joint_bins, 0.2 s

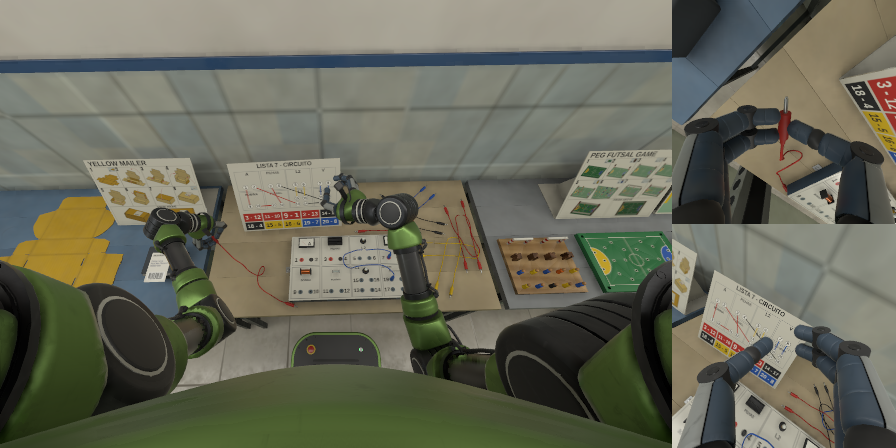R joints -16 -6 125 44 -80 43, 536 8 403, 83 39 -40, 53 -77 35, 23, tips 0 -21 145, 12 19 146, -12 20 146. L joints 37 11 78 40 -83 96, 491 446 132, 1 0 -100, 73 -69 0, 6, tips 0 12 128, 12 -12 130, -12 -11 130. Torso joints 816. Base. Head 0 62. Camera 96 1 1004, 47 0 -88, 0 -100 0

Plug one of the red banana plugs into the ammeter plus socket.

128 128 128 128 128 128 46 128 128 128 128 128 128 128 128 128 134 128 139 129 121 134 0 128 128 128 128 128 128 128 128 128 128 128 128 128 128 128
